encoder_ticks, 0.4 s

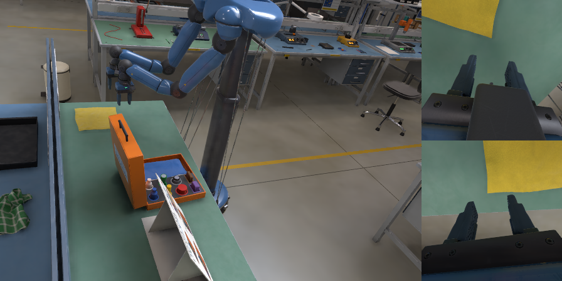R joints 6 15 93 0 -109 74, 523 -265 979, 0 0 -100, 99 17 0, 50. L joints -35 24 80 0 -104 -45, 490 -71 979, -1 0 -100, -99 -17 1, 49. Torso joints 812. Base. Camera 749 1655 1978, -37 -74 -56, -93 32 18
2119,2224,3110,2048,812,2891,50,1652,2326,2955,2051,860,1531,49,812,0,0,2048

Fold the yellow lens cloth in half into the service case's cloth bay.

2124,2352,2946,2049,850,2926,50,1695,2479,2728,2049,938,1445,49,812,0,0,2048
